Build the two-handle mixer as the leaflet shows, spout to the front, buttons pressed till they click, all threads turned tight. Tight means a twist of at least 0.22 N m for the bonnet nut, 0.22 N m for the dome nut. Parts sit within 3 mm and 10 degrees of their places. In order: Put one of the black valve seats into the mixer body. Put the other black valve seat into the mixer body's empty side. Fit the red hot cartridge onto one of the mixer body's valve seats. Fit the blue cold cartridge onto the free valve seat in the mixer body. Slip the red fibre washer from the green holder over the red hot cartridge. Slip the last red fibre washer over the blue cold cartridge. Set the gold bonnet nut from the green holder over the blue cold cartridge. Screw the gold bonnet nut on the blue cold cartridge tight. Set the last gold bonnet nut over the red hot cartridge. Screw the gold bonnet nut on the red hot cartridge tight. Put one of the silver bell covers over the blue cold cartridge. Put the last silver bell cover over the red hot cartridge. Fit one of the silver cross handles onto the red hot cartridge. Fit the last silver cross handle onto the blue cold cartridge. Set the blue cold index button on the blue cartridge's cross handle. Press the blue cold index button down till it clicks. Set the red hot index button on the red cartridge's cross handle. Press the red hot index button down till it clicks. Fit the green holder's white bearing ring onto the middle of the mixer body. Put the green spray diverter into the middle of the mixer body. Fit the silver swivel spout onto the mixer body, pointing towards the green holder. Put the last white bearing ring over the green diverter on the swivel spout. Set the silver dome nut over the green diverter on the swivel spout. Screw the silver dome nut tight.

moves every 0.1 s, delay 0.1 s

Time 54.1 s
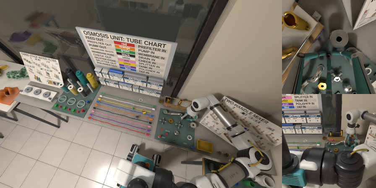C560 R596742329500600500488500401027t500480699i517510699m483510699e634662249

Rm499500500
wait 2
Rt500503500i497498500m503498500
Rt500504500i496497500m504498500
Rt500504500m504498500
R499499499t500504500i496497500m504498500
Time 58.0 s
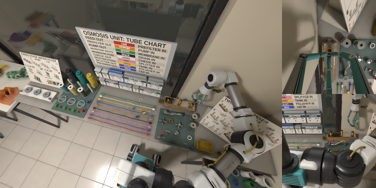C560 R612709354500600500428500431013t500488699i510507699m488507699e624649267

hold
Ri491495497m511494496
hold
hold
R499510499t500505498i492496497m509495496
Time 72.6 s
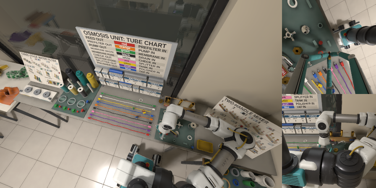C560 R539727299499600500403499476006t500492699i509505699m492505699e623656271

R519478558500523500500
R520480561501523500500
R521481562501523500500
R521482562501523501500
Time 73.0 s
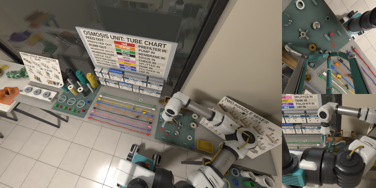C560 R547720321498600500400498506006t500492699i509505699m492505699e622653272

R520483562501523501500t500514495i479489490m521487490
R520484563501523500500
R521485563501524500500
R520486562501524500500e483491518
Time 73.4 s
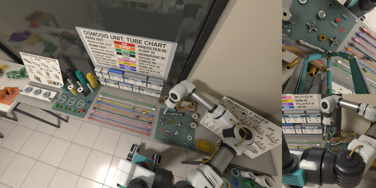C560 R554715342498600500405498532005t500492699i508505699m492505699e618651277

R520487561501524500500
R519489558502523500500
R518492554502523500500
R514496544501520500500
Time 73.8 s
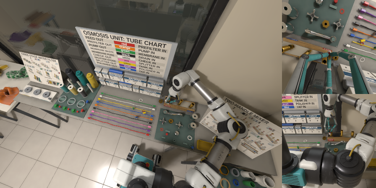C560 R560712358497600501415497552005t500492699i508505699m492505699e611648283

R510500532501517500500
R505504519501512500500
R502507509
R500506503
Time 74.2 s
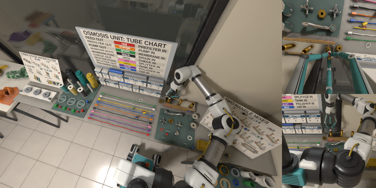C560 R563713367497600502424496565005t500492699i508505699m492505699e607649287

R499504500
hold
hold
Ri478490490m521488490
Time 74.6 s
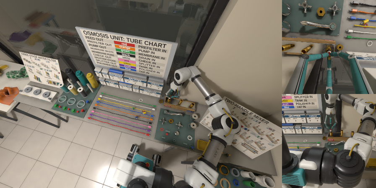C560 R563714367497600503425496566005t500492699i508505699m492505699e607649287

hold
hold
R499499499
R499501499501499499500
R499503499
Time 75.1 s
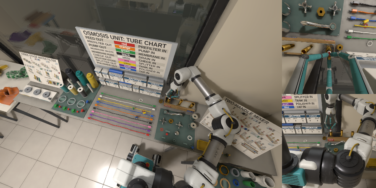C560 R563715367497600503425496566006t500492699i508505699m492506699e607649287

R499504499501499499500
R499504499
R499503499
R499504499
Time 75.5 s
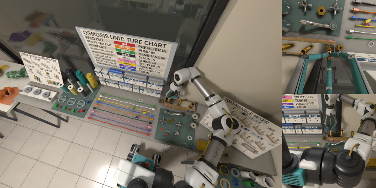C560 R563716367498600504424496565006t500492699i508505699m492506699e608650287

R499505499
R499506499
R499506499
R499506499
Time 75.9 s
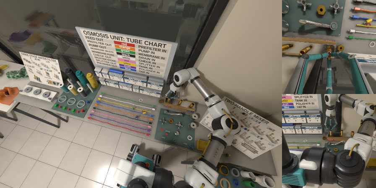C560 R563718367498600504424496565006t500492699i508505699m492506699e608651286

R499506499
R499506500
R498505500
R498504500
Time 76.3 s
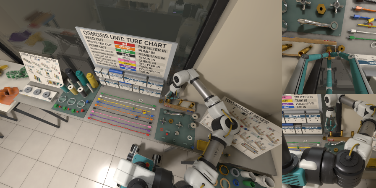C560 R563721367498600504424496565006t500492699i508505699m492506699e608652286

R498503499
R499503499t500513495
R499504499
hold
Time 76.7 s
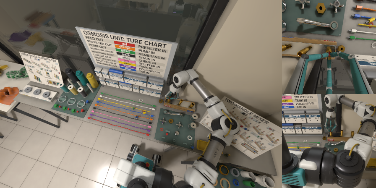C560 R563722367498600504424496565005t500492699i508505699m492505699e608653287

R499499500
hold
hold
hold
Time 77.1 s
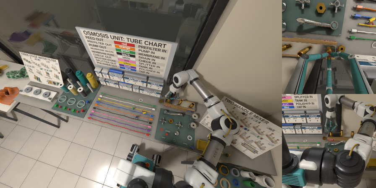C560 R563722367498600504424496565006t500492699i508505699m492505699e608653286

hold
hold
Rt500511496i482492492m517490492
Rt500504499i493497498m506496498
Rt500499500i501500500m499500500
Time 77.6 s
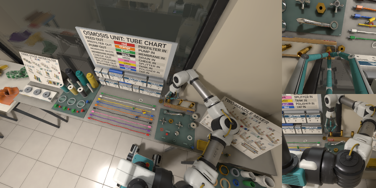C560 R563722367498600504424496565006t500492699i508505699m491506699e608653287

Rt500499500i501501500m499501500
Rt500498500i501501500m499501500
Rt500498500i502501500m499501500
Rt500495500i504502500m496502500
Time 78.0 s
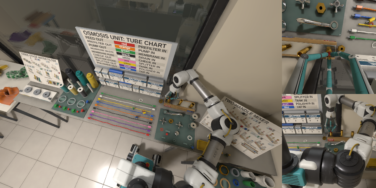C560 R563722367498600504424496565011t500489699i510506699m490507700e608653287

Rt500495500i504502500
Rt500495500
Ri502501500m498500500
Rm499500500
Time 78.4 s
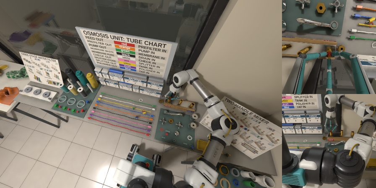C560 R563722367498600504424496565022t500483699i515509699m485509700e608653287

hold
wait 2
R498488499
R498478498
R495472492500498499500
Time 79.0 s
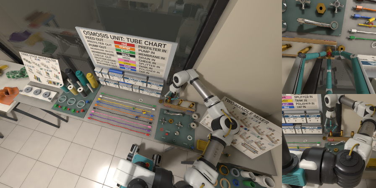C560 R563719367498600504424496565022t500483699i515509699m485509700e608651286

R490474483500496499500
R481479469500492499500
R470483458500490500500
R459488451500486500500
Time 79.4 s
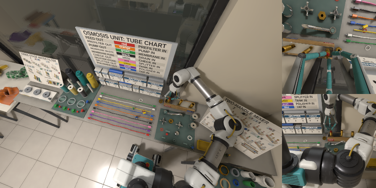C560 R557711357498600504419496558022t500483699i515509699m485509700e610648284

R451492451499484500500
R444496458499481499500
R439501465499479499500
R435505475499477499500
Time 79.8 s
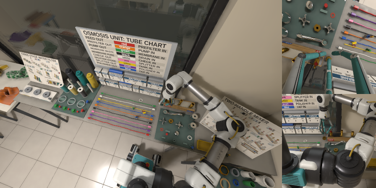C560 R539710345499600504408497540022t500483699i515509699m485509700e609647285

R434508482498476499500
R433511487498475499500
R434513490499476499500
R434515489499476499500
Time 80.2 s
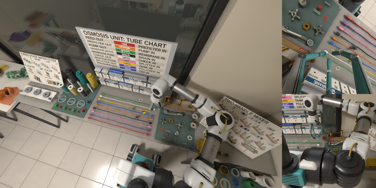C560 R521714341499600502401499516022t500483699i515509699m485509700e597648295

R435517488500476500500t500499500i501500500m499501500
R435519485499475500500
R437520483500476500500
R444520482500478499500
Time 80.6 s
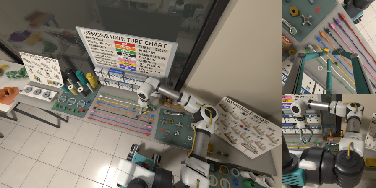C560 R498721336500600501401500486024t500482699i516509699m484509700e582651303

R455520482500480499500
R470519487500485500500
R484516492500490500500
R493510497
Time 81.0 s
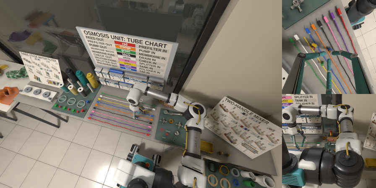C560 R489726332501600500404501471024t500482699i516509699m484509700e574654306

hold
hold
R499500499
hold
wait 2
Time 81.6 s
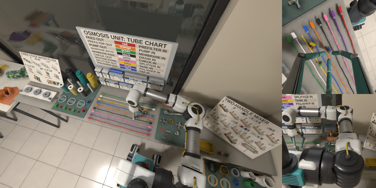C560 R489728332500600501405500469024t500482699i516509699m484509700e574655306

R503505498
R506512496499500500500
R506518496
R504520497
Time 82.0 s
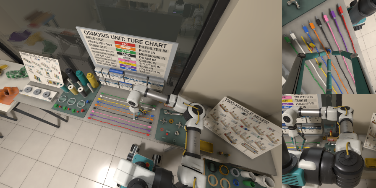C560 R490732331500600500405500469024t500482699i516509699m484509700e575657306

R501519498
R499517499
R499511499
hold
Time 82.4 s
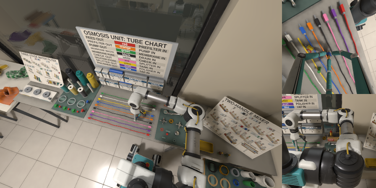C560 R491737331500600500405500469024t500482699i516509699m484509700e575660305

hold
hold
Rt500504500i496498500m505497500
hold
Rt500504500i496498500
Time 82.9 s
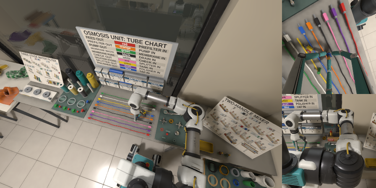C560 R491737331500600500405500469017t500485699i513507699m488507700e575660305

Rt500504500i496498500m505497500
Rt500504500i496498500m505497500
Rt500504500i496498500
Rt500499500i496498500m501499499
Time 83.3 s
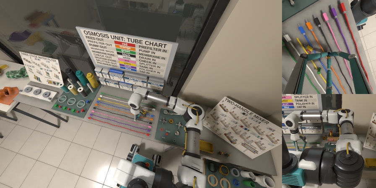C560 R491737331500600500405500469009t500489699i510506700m492505700e575660305

Rt500503499i495497498m506496497
Rt500510496i488493494m514492493
Rt500513495i487492493m516492493
Ri487493494m515492494
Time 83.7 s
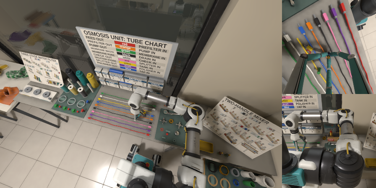C560 R491737331500600500405500469006t500490699i508505699m493504699e575660305

Rt500510497
Ri487492495
hold
hold
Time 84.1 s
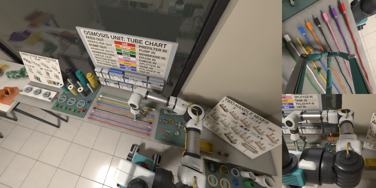C560 R491737331500600500405500469006t500490699i509505699m493504699e575660305

R499492500
R499486500500499500500
R499485500500496500500
R501489500501493500500
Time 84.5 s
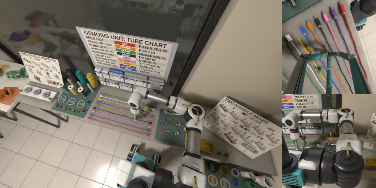C560 R491734331500600500406500467006t500490699i509505699m493504699e576659306

R503493500501489499500
R506493501501484499500
R510493502500480499500i486492494m513491494
R514492502500477499500
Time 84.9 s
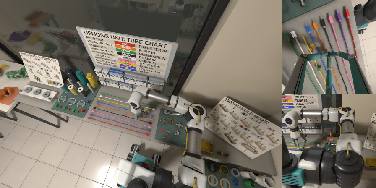C560 R493732331501600501411501454006t500490699i509505699m493504699e577657305

R518492503500476499500
R520492503501475499500
R522492503501475499500
R523492504501475499500
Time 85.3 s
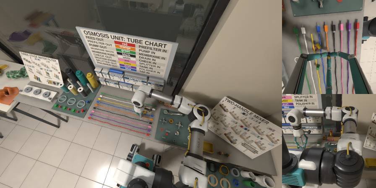C560 R499730332501600501428502431006t500489699i508505699m493504699e582656303

R524492504500475499500
R524492504500475499500
R524493504500474499500
R525493504501474499500
